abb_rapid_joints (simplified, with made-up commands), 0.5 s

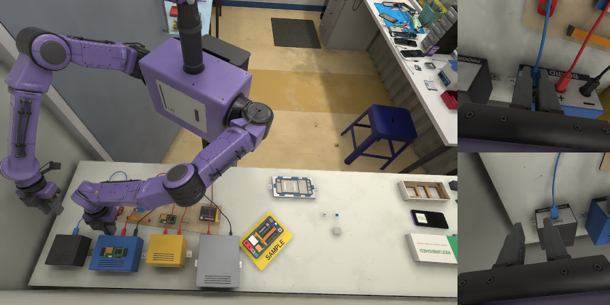R joints 131 7 6 87 10 -34 -25, 612 -214 140, 26 16 -95, -52 86 0, 30. L joints 93 -5 62 64 -69 -82 127, 559 -42 56, 25 16 -95, -52 85 1, 12. Torso joints 787. Base. Camera 495 392 931, -45 -25 -86, -54 84 4
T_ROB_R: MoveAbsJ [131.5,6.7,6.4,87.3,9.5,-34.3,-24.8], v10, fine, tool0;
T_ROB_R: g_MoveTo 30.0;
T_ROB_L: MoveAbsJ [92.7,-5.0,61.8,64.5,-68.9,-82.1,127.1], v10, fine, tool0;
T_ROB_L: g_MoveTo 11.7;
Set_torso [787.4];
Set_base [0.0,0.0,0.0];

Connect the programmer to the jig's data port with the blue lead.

T_ROB_R: MoveAbsJ [131.6,6.6,6.4,87.3,9.5,-34.4,-24.8], v20, fine, tool0;
T_ROB_L: MoveAbsJ [92.8,-4.6,62.7,66.0,-69.7,-83.2,129.3], v20, fine, tool0;
T_ROB_L: g_MoveTo 0.0;
Set_base [0.3,0.0,0.1];
